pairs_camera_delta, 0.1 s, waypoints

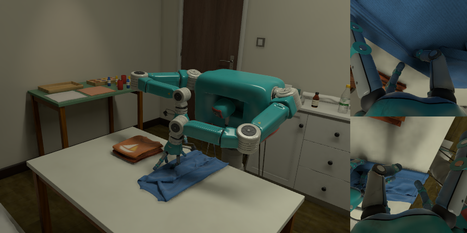R 25 101 1404, -3 95 33, 96 -6 29, 40, tips 0 -26 123, 96 0 108, 0 27 123, -92 0 112. L -24 218 1299, -19 86 48, 67 47 -58, 28, tips 0 21 123, 97 0 108, 0 -21 123, -94 0 110. Base. Camera 655, 3 -94 -33

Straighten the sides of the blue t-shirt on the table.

R: position x=-1 y=+0 z=+0 rotation rx=-0.1 ry=-0.4 rz=-0.1 grip=-1 thumb thumb_x=+0 thumb_y=+0 thumb_z=+0 index index_x=+0 index_y=+0 index_z=+0 middle middle_x=+0 middle_y=+0 middle_z=+0 ring ring_x=-3 ring_y=+0 ring_z=-3 | L: position x=+1 y=+3 z=+1 rotation rx=-3.6 ry=+1.1 rz=-3.5 grip=-9 thumb thumb_x=+0 thumb_y=-5 thumb_z=+0 index index_x=+0 index_y=+0 index_z=+0 middle middle_x=+0 middle_y=+5 middle_z=+0 ring ring_x=-2 ring_y=+0 ring_z=-2 | base forward=+0 left=+0 turn_left=+0.0
